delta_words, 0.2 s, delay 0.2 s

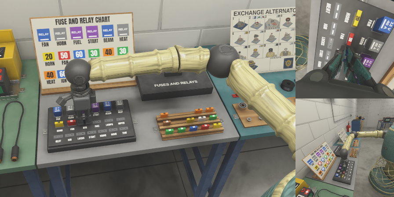R -186 887 749, -1 100 0, -20 0 98, 8. Base. Camera 1747, 4 71 70, 100 -6 0

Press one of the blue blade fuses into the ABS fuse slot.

R down 15 tipaway 0 close 8 B500500500
